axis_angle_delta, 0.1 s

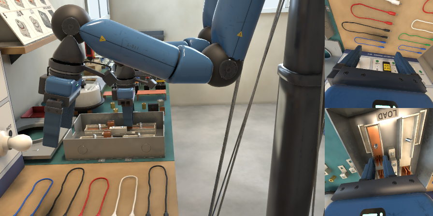R 421 -72 65, 0 0 -100, 1 100 0, 26. L 525 305 203, 24 5 -97, -1 100 5, 94. Base. Camera 303 926 475, 0 -94 -35, -100 1 -3

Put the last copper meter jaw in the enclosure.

right position: -0.3 -0.6 2.2; rotation: -0.29 0.93 -0.25 0.1
left position: 0.0 0.0 0.0
base: 0.0 0.0 0.0
